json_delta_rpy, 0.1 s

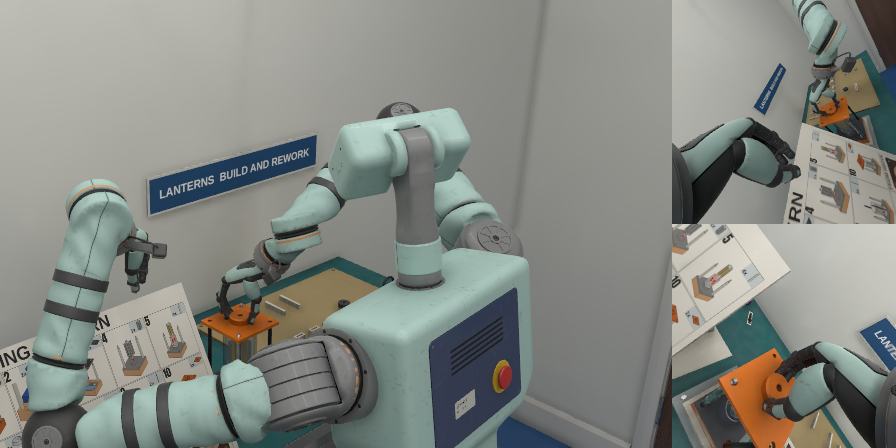R 442 -36 170, 0 1 -100, 98 22 1, 31, tips 13 17 104, 20 60 105, 6 61 105. L 426 200 324, 10 -14 -99, -58 80 -17, 9, tips 13 -29 105, 18 -50 105, 4 -50 106. Base. Camera -573 1013 957, 57 -73 -39, -78 -63 5

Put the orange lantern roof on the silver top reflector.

{"right": {"position": {"x": 0.3, "y": 0.4, "z": -1.7}, "grip": 0.19}, "left": {"grip": 0.10}}
